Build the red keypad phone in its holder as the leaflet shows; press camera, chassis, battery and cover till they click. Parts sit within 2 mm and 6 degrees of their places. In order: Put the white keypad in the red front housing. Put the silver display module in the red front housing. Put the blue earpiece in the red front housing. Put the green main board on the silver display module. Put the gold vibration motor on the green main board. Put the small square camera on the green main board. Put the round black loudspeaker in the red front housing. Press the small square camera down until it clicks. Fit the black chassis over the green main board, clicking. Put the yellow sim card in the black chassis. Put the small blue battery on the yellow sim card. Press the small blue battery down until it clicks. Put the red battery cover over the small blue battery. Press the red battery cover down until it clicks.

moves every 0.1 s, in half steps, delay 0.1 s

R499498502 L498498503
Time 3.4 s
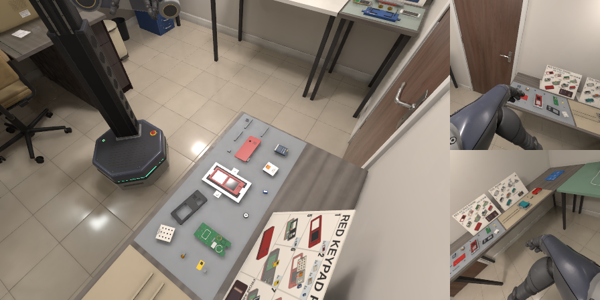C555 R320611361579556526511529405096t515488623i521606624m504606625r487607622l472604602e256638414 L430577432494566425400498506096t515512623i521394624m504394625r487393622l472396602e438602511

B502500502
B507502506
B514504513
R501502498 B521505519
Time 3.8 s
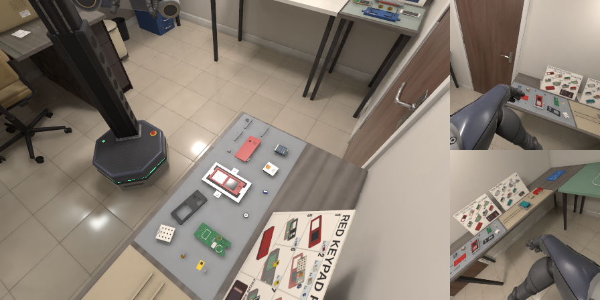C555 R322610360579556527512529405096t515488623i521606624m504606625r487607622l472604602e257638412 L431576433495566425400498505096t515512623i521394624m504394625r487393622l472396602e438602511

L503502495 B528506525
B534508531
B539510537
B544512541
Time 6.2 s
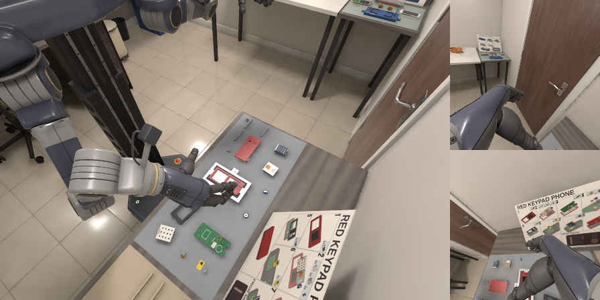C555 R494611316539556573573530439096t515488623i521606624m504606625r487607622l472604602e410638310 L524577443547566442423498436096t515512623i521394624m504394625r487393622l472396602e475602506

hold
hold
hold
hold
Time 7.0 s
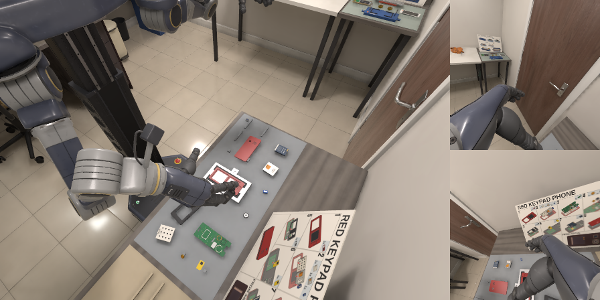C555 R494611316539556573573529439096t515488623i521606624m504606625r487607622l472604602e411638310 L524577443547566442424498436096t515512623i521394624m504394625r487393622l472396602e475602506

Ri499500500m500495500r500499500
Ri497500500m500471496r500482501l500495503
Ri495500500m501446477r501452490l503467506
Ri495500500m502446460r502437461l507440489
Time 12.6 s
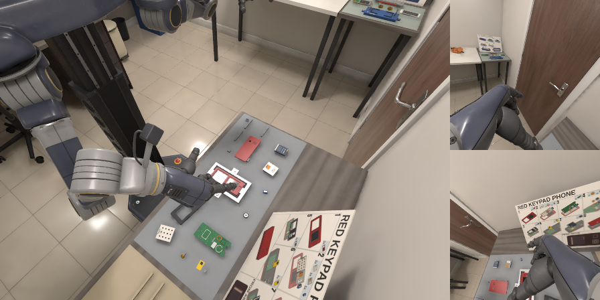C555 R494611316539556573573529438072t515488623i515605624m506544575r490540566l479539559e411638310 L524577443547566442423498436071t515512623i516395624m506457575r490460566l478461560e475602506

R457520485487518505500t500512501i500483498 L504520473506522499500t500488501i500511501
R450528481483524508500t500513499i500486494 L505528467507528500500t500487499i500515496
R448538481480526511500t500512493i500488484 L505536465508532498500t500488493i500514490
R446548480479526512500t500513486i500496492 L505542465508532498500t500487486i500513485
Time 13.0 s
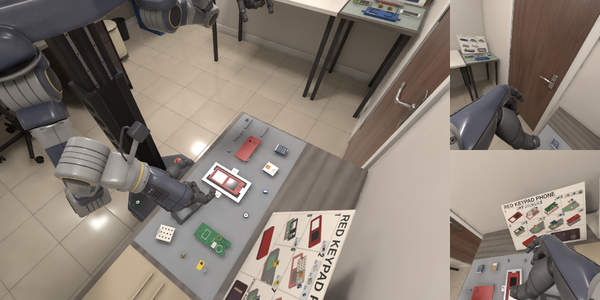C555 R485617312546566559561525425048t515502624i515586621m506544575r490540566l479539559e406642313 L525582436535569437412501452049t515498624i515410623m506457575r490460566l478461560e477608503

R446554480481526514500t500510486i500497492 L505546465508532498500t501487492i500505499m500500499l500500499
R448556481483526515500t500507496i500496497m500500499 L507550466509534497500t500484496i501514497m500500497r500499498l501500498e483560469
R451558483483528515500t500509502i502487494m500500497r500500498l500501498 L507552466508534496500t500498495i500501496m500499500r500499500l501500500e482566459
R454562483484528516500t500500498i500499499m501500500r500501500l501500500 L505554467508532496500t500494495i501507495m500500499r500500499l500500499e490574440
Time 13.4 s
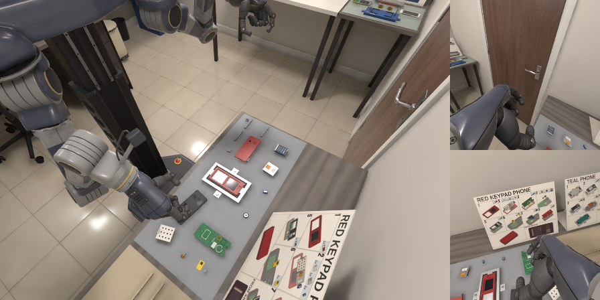C555 R474629307549578539541519411032t515514612i515579610m506544574r490540566l479539559e397649323 L526594428520573435403505476025t515481614i516425616m506457573r490460565l479461559e475622496

R455566484486526517500t500504496i500499501m500500499r500500499l500500499 L504558469508532496500t501487494i502512496m500500498r500500497l500500498e485570437
R458568483486526517500t500496495i499507501m500500501r500500501l500500501 L504558469508532496500t500503501i500498500m500500501r500500501l500500501e481564436
R460570485486528520500l500500501 L503560471509534494500t501497499i501504495m500500499r500500499l500500499e480558433
R463570487488528521500m500500501 L505560472507534493500t500512499i499488498m500500502r500500502l500500502
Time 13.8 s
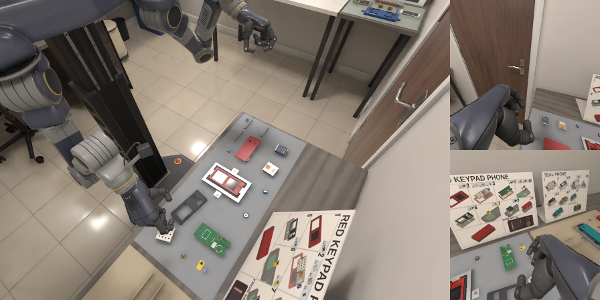C555 R464645302545587521520513403029t515517609i516578610m506544573r490540565l479539559e390654340 L527607421506577436400509502018t516476610i517430611m506457573r490460565l479461559e471637482

R466572489488528521500 L505562475507532493500
R471572490490526522500 L504562476507532493500i499492501e475536441
R475570490491526520500 L503562475506534492500e478532444
R478568490492526519500 L503564475506534492500
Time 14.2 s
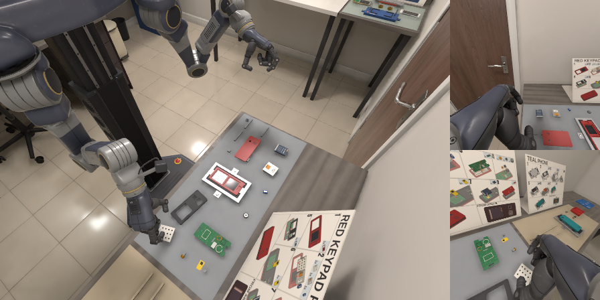C555 R457661299532595505498507400032t516514608i515580609m506544574r490540566l479539560e385655354 L528621415493580440405513528031t516485608i516421609m506457574r490460566l478461560e465647469

R483560493495524518500 L502564479506532492500
R488550497497520515500 L502562482506532492500
R492538497498514511500 L503560485504532491500
R496528499499510509500 L502558487503532492500
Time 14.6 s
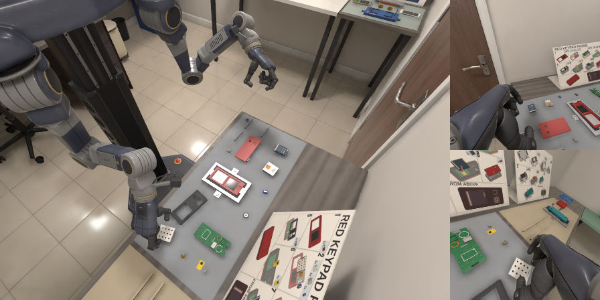C555 R454674298520598498481502402032t516514608i515580609m506544574r490540566l479539560e383655357 L529636411483582446416517552031t516485608i516421609m506457574r490460566l478461560e461651462

R496514499498506506500 L501550488503528492500
L498542492502522494500
R497500501 L498532496502516494500
L499522497501512496500
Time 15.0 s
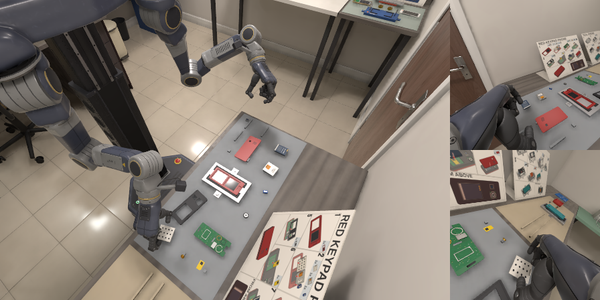C555 R453676298517598496477500403032t516514608i515580609m506544574r490540566l479539560e384655356 L529647409477584451429520567031t516485608i516421609m506457574r490460566l478461560e460652460

L498510499501508498500
hold
hold
hold
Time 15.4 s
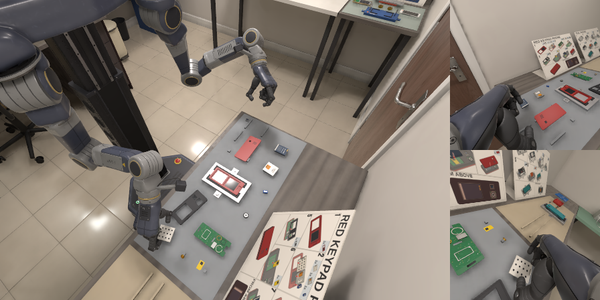C555 R453677298517598496477500403032t516514608i515580609m506544574r490540566l479539560e384655356 L529649409476585453432520571031t516485608i516421609m506457574r490460566l478461560e460652460

hold
R497498501
R496498499 L497498501
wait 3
R499512502501502498500
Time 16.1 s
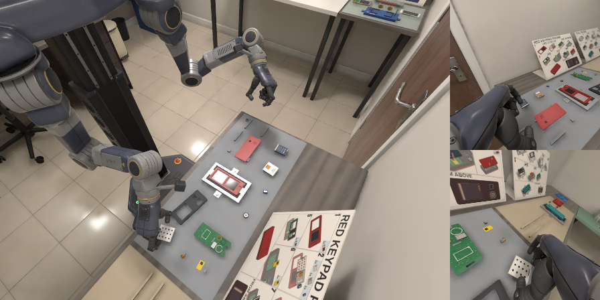C555 R453676297517598496477500403032t516514608i515580609m506544574r490540566l479539560e383655356 L529649409476585453432520571031t516485608i516421609m506457574r490460566l478461560e460652460

R499526502
R499526502500502500500
R497520501
R499510502
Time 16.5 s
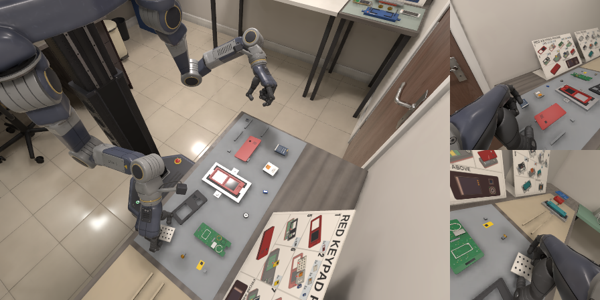C555 R453681298517598496476500403032t516514608i515580609m506544574r490540566l479539560e383655358 L529649409476585453432520571031t516485608i516421609m506457574r490460566l478461560e460652460

hold
hold
Rt501504498i501496498
R498500499t501505498i501495498
hold
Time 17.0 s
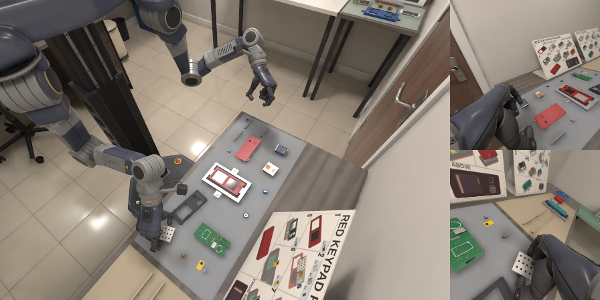C555 R453682298517598496476500403031t516515608i516579609m506544574r490540566l479539560e383655359 L529649409476585453432520571031t516485608i516421609m506457574r490460566l478461560e460652460

Rt500505500i500495500
Ri500495500
hold
Rt500500499i500498499
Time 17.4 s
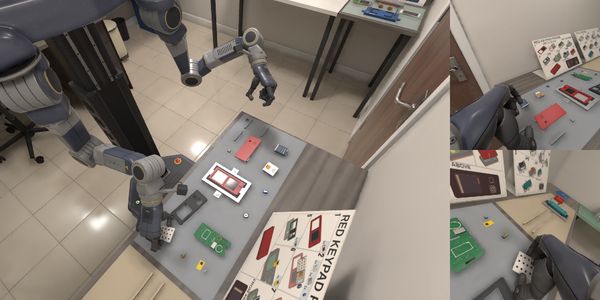C555 R453682298517598496476500403024t516520607i516574608m506544574r490540566l479539560e383655359 L529649409476585453432520571031t516485608i516421609m506457574r490460566l478461560e460652460

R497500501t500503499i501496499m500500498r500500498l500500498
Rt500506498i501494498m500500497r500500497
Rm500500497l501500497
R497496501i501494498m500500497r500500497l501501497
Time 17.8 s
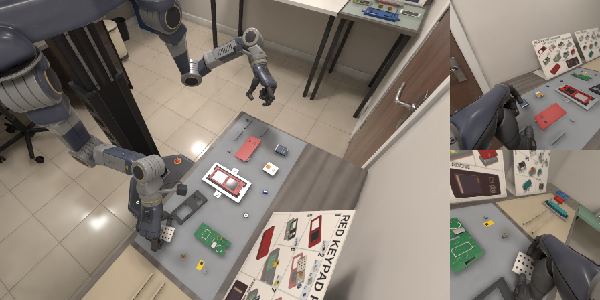C555 R453682298517598496476500403024t516519607i517573608m506544572r490540564l479539558e383655359 L529649409476585453432520571031t516485608i516421609m506457574r490460566l478461560e460652460

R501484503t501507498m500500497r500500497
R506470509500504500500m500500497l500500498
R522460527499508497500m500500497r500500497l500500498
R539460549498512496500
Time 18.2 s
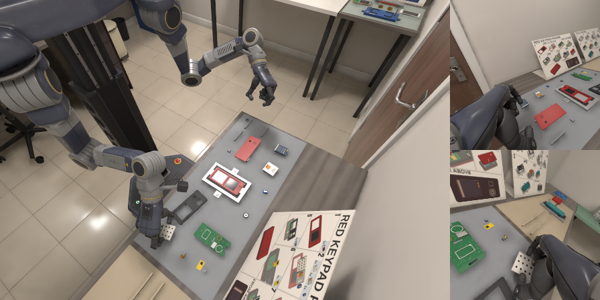C555 R454677299517598496473500404024t517520607i517573608m506544568r490540561l479540555e383655356 L529649409476585453432520571031t516485608i516421609m506457574r490460566l478461560e460652460

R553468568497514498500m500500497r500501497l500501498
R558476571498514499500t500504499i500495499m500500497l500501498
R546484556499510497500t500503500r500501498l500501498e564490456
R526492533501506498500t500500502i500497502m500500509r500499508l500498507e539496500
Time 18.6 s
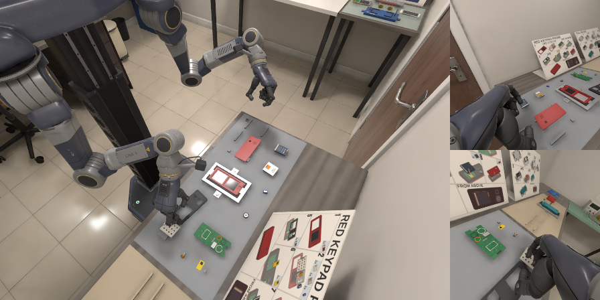C555 R466671313519598491464498407013t517527605i518566606m506544565r490541558l478541552e394654340 L529649409476585453432520571031t516485608i516421609m506457574r490460566l478461560e460652460

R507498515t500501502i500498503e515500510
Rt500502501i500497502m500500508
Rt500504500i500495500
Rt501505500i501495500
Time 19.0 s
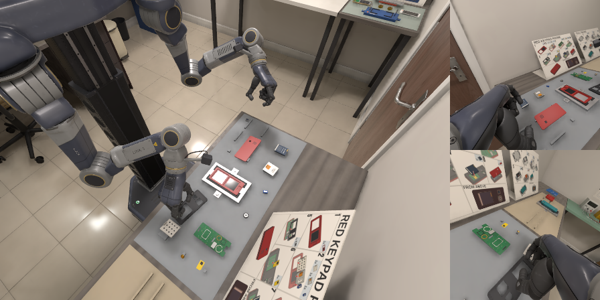C555 R468670316519598491462499407009t517529607i518563608m506544574r490540566l478539559e399654340 L529649409476585453432521571031t516485608i516421609m506457574r490460566l478461560e460652460

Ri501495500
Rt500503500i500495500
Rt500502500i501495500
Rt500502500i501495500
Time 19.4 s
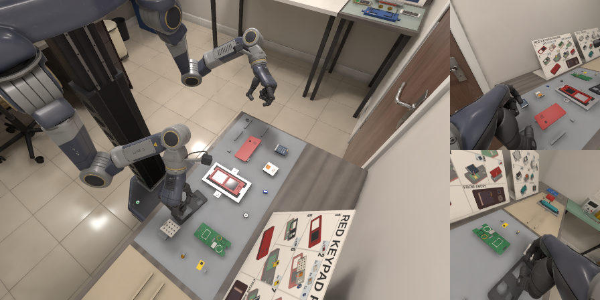C555 R468670316519598492463499407001t518534607i518557608m506543574r490540566l478539560e398654340 L529649409476585453432520571031t516485608i516421609m506457574r490460566l478461560e460652460

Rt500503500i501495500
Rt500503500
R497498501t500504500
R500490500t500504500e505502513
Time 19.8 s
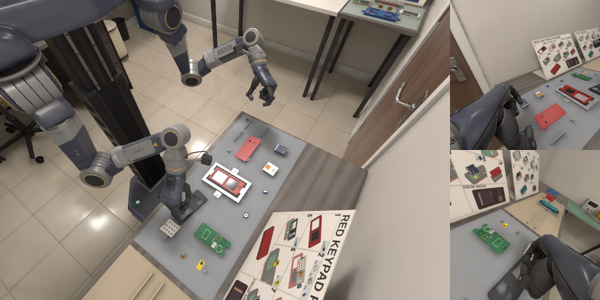C555 R468670316519598492463499407000t518537607i520552608m506543574r490540566l478539560e398654340 L529649409476585453432520571031t516485608i516421609m506457574r490460566l478461560e460652460

R498480499t500499500i499506500e510502531
R493476495496504502500t500490501i498514500e512504540
R486476488495508504500t499482500i497522499e512502542
R479482481495508504500t498479502i497522501e506502531
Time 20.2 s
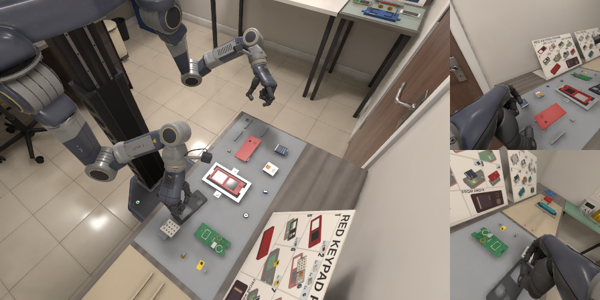C555 R468666315518598490461497408004t518533607i518560608m506544574r490540566l478539560e400654345 L529649409476585453432520571031t516485608i516421609m506457574r490460566l478461560e460652460

R472490471492510504500t498485501e497502515
R468502466492512504500e491502506
R469512467494510505500t499497500
R471520468494510505500
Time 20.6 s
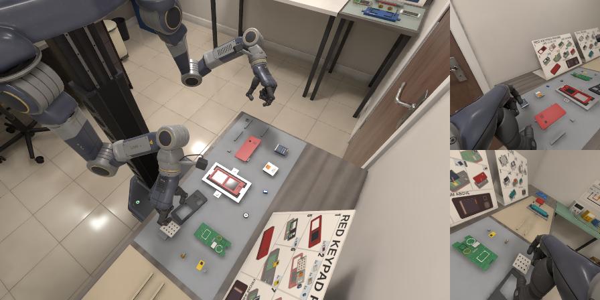C555 R462665309513598484454492412031t516515609i516579609m506544574r490540566l478539560e400655350 L529649409476585453432520571031t516485608i516421609m506457574r490460566l478461560e460652460

R476524474494510505500
R482526480495508504500
R484526484495506504500
R488526489497506505500
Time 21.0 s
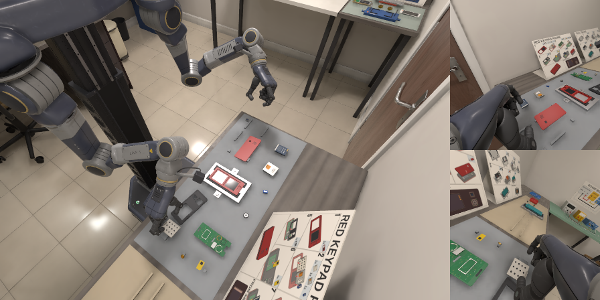C555 R457671303508598479449486415031t515515609i516579609m506544574r490540566l478539560e396655350 L529649409476585453432520571031t516485608i516421609m506457574r490460566l478461560e460652460

R492524494498506503500
R495520497
R497516498497502501500
R498510499
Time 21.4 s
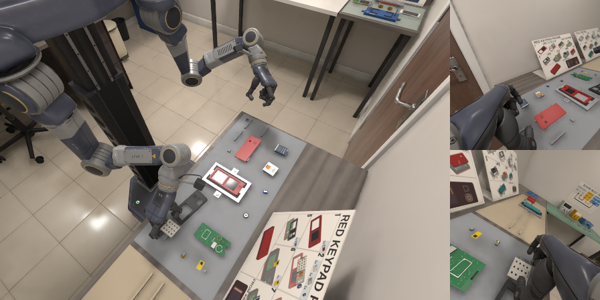C555 R456676302505597477446484417031t515515609i516579609m506544574r490540566l478539560e395656351 L529649409476585453432520571031t516485608i516421609m506457574r490460566l478461560e460652460

R497504501
R497500501
hold
hold
R497510501499502502500
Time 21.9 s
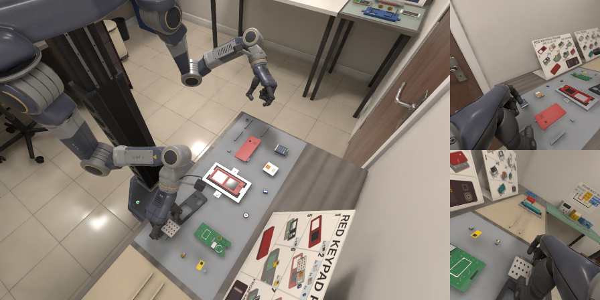C555 R456677302505597477446483418031t515515609i516579609m506544574r490540566l478539560e395656351 L529649409476585453432520571031t516485608i516421609m506457574r490460566l478461560e460652460

R497522501497502501500
R499526502497500501500
R497522501
R497514501
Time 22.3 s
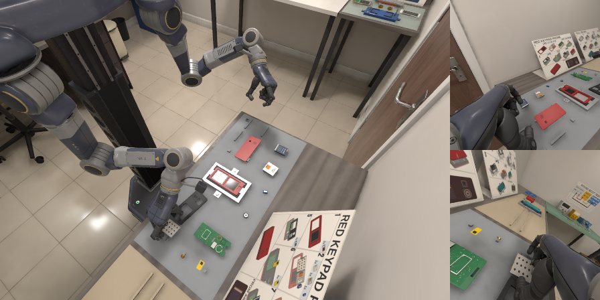C555 R456681302504597475446481418031t515515608i516579609m506544574r490540566l478539560e394656351 L529649409476585453432520571031t516485608i516421609m506457574r490460566l478461560e460652460

Rt501501499i500498498
Rt501503499i501496498
R495512497t501506500
Rt501505500i500495500
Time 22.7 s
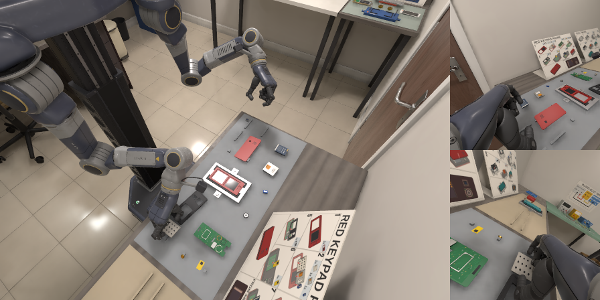C555 R456681302505597476446482418028t516518606i516577608m506544574r490540566l478539560e394656351 L529649409476585452432521571031t516485608i516421609m506457574r490460566l478461560e460652460

Ri500495500
Ri500495500
Rt501504500i500495500
Rt501502500i501495500
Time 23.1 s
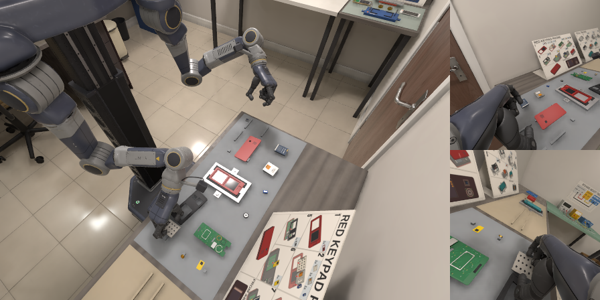C555 R456681302505597476446482418023t516519606i517571607m506544574r490540566l478539560e394656351 L529649409476585452432521571031t516485608i516421609m506457574r490460566l478461560e460652460

Rt501499500i501495500
Rt500498501i500495500
Ri500495500
Ri500495500
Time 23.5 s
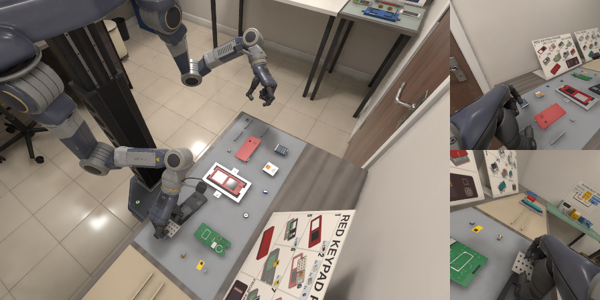C555 R456682302505597476446482418019t516520605i518565608m506544574r490540566l478539560e393656351 L529649409476585453432520571031t516485608i516421609m506457574r490460566l478461560e460652460

Ri501495500
Ri501495500
Ri501495500
Ri500495500
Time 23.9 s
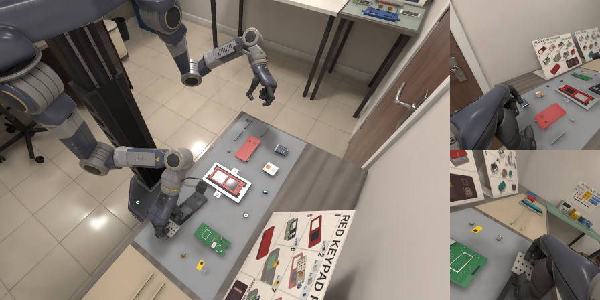C555 R456682302505597475446482418017t516520606i518560608m506543574r490540566l478539560e393656351 L529649409476585452432520571031t516485608i516421609m506457574r490460566l478461560e460652460

Ri500495500
Ri500495500
Rt500501500i500499499
Rt501504500i501498498m500500499r500501499l501501499
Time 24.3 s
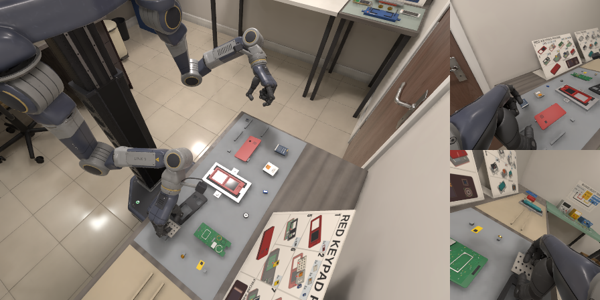C555 R456682302505597475446482418014t516520606i519554608m506543574r490540566l478539560e393656351 L529649409476585452432520571031t516485608i516421609m506457574r490460566l478461560e460652460

Rt501506499i501496497m500500497r500500497l501500497
Rt501506499i501495497l501500497
Rt500505499i500495498m500500497r500500497l501500497
Rt500504500i500496499m500500497r500500497l501500497
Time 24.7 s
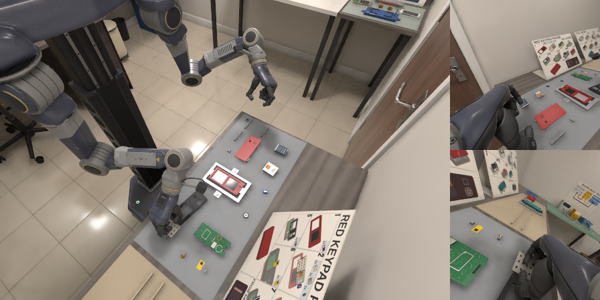C555 R456682302504597475446482418007t517525605i520550605m506543571r490540564l479539557e393656351 L529649409476585453432520571031t516485608i516421609m506457574r490460566l478461560e460652460

Rt500504500i501496500m500500497r500500497
Rt500504500m500500497r500500497l500500498
Rt500505500i500498500m500500497r500500497l500500498
Rt501505500m500500497l500501498
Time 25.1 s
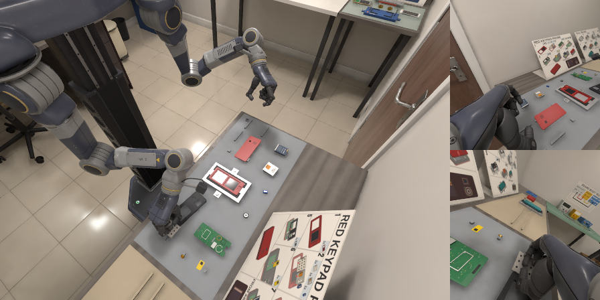C555 R456682302504597475446481418000t518530604i521546605m506543568r491540560l480539554e393656351 L529649409476585453432520571031t516485608i516421609m506457574r490460566l478461560e460652460

Rm500500497r499501498l500501498
R498490499t500502500i500501500m500500497r499501498
R500476500t499499500i499503501m500501498l500501499
R510462514499500497500m500501501r500502500l500501500
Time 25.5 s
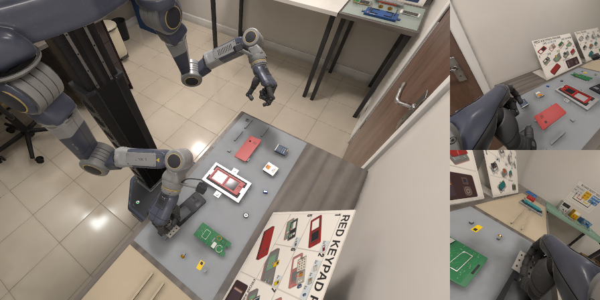C555 R456682302504597475446481418000t518534605i520546606m506543564r490540558l479540552e394656351 L529649409476585453432520571031t516485608i516421609m506457574r490460566l478461560e460652460

R525456531502500494500t500499500i500501500m500500503r500501502l500500502
R536462544503500495500t500503500i500498499m500500503r500501502l500500502
R542474548503500495500t501504499i501496498m500500501r500501500l500500501e544492518
R543482551502500494500m500501498r500501498l500501499e543490544
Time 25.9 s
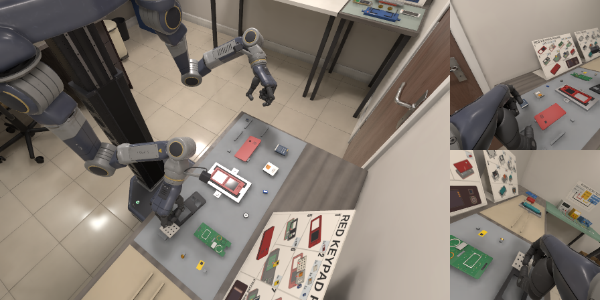C555 R461673308507597476445484418000t518534605i520548606m506544566r490542559l479541553e399655350 L529649409476585453432520571031t516485608i516421609m506457574r490460566l478461560e460652460

R547486562502500494500t500501499i500498499l500501498e545488558
R557490573503500495500t500498501i499502501e551482559
R562494579505500493500m500500501r500500501l501500500e552478555
R563500577505500493500m500499503r500499502l501499502e550476547
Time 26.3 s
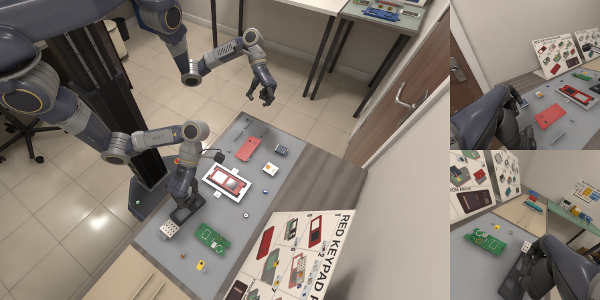C555 R473670321511597478444487418000t518535605i520547606m507545564r490542557l478542552e410652361 L529649409476585453432520571031t516485608i516421609m506457574r490460566l478461560e460652460

R561506573505500493500t500501499i500499499m500499503r500499503e545472550
R559510570503500492500t500504498i501496498m500500501r500500501e540466559
R551516564503500492500m500501498r500501498l500501499e531470550
R540522552505498493500l500501498
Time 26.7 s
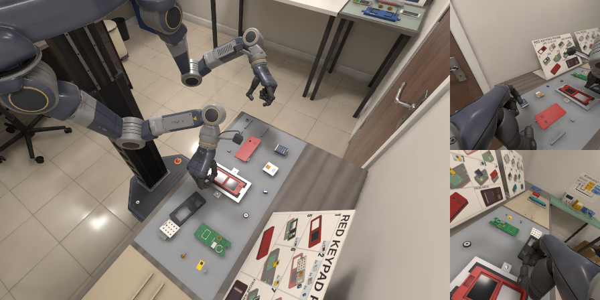C555 R487671338515597480444492418000t518535605i520548606m507544566r490541559l479541554e420646373 L529649409476585453432520571031t516485608i516421609m506457574r490460566l478461560e460652460

R526528533503498495500t500499500i499501500m500500497
R513528516502500497500t500498501i499501501m500500499
R503518507m500500502r500500501l500499501
R499506502501500498500m500500504r500499502l500499502
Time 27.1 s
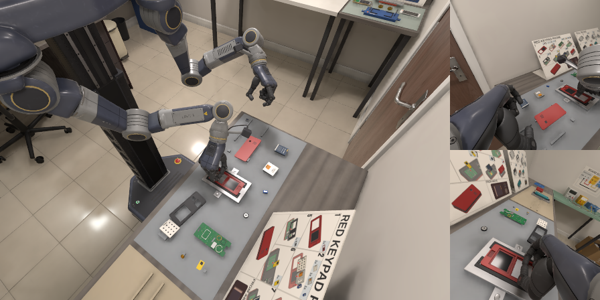C555 R494677346518597482444495417000t518535605i520548606m507544563r490542557l478542552e423643377 L529649409476585453432520571031t516485608i516421609m506457574r490460566l478461560e460652460

Rt500503498i500498498m500500503
Rt501504498i501496497m500500499r499500500l501500500
Rr499501498l500501498
R493486495t500501500i500498499m500500497
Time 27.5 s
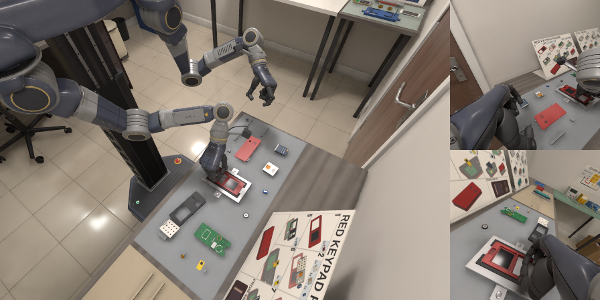C555 R495678346519597482444496417000t518536605i520548606m507544566r490542559l478541553e423643377 L529649409476585453432520571031t516485608i516421609m506457574r490460566l478461560e460652460

R489470488499500502500t500497502i500501501
R474464470497502505500t499494502i498507502m499500500r500500501l501499501
R458466452495502507500t498487503i497520504m500501504r501498503l500500503e483508500
R447474439495502507500t498484503i496527503m500497507r500498507l500499504e472510510
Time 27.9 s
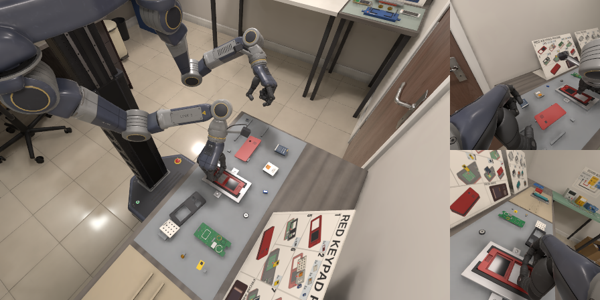C555 R492673343517597481443494418000t518533606i520549607m507544564r490542557l478541552e423644376 L529649409476585452432520571031t516485608i516421609m506457574r490460566l478461560e460652460

R440482432495502507500t498484501i496525501m500499508r500499504l501498506e469510513
R437490430494502508500t499490500i498514499m500499507r500500503l501498505e468508512
R438496428493502507500r500500502e468512497
R438500428494504505500r500500502e468520480
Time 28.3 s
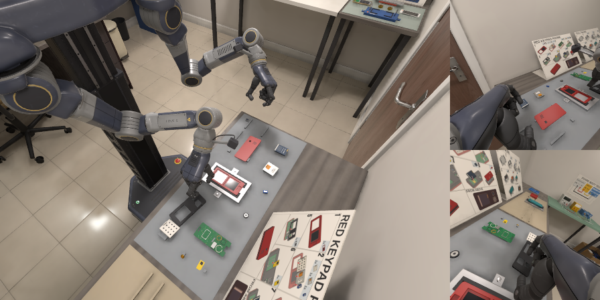C555 R479669329512597478443489419030t516516608i516578609m506543572r490541563l479539558e416646378 L529649409476585453432520571031t516485608i516421609m506457574r490460566l478461560e460652460

R436504427495504507500i500501500r500500502l500500501
R439508429494502508500r500500502
R445514436495502507500
R451518447495502507500
